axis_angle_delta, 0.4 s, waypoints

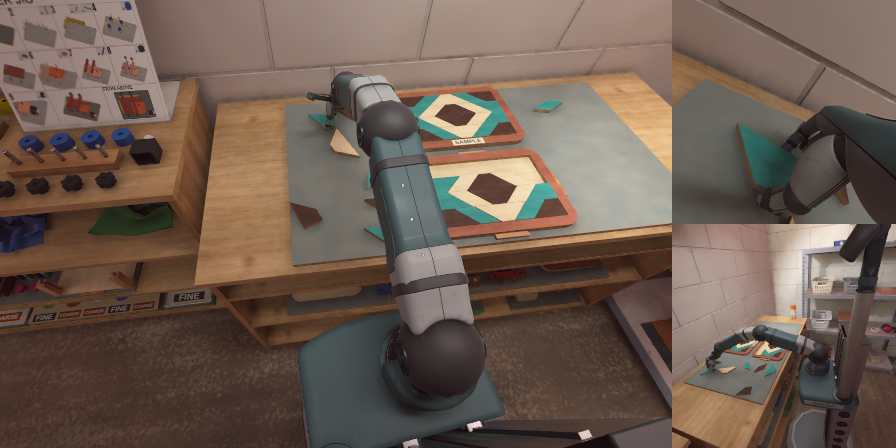R 841 -5 28, 7 23 -97, 94 -35 -1, 32, tips 15 14 124, 15 80 125, 6 44 69. Base. Head -13 57. Camera 8 158 712, 53 -12 -84, -22 -98 0

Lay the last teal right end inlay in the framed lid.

position: 0.1 0.3 0.0; rotation: -0.57 0.15 0.81 16.3; gripper: 1.8; thumb: 0.0 0.7 -0.1; index: 0.1 -1.0 -0.1; middle: 0.0 0.0 -0.4
